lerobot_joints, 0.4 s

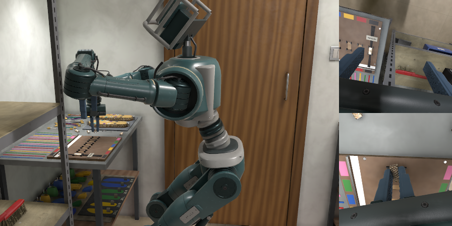R joints 78 47 -87 91 -98 85 -61, 498 -250 53, 0 0 -100, -96 -27 0, 13. L joints 102 30 -85 107 -77 97 -102, 401 81 231, 0 0 -100, 0 100 0, 110. Torso joints 266. Base. Camera -73 1378 582, 12 -96 -26, -99 -12 0
{"right_j1.pos": 78.3, "right_j2.pos": 47.4, "right_j3.pos": -87.1, "right_j4.pos": 91.5, "right_j5.pos": -98.2, "right_j6.pos": 84.7, "right_j7.pos": -61.1, "right_grip.pos": 12, "left_j1.pos": 101.9, "left_j2.pos": 30.2, "left_j3.pos": -85.0, "left_j4.pos": 107.1, "left_j5.pos": -76.8, "left_j6.pos": 97.3, "left_j7.pos": -101.8, "left_grip.pos": 100, "t1.pos": 266.2, "forward.pos": 0.0, "left.pos": 0.0, "turn_left.pos": 0.0}

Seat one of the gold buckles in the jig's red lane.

{"right_j1.pos": 79.0, "right_j2.pos": 39.3, "right_j3.pos": -88.1, "right_j4.pos": 90.9, "right_j5.pos": -98.8, "right_j6.pos": 85.3, "right_j7.pos": -79.0, "right_grip.pos": 8, "left_j1.pos": 101.9, "left_j2.pos": 30.3, "left_j3.pos": -85.0, "left_j4.pos": 107.1, "left_j5.pos": -76.8, "left_j6.pos": 97.3, "left_j7.pos": -101.8, "left_grip.pos": 100, "t1.pos": 266.2, "forward.pos": 0.0, "left.pos": 0.0, "turn_left.pos": 0.0}
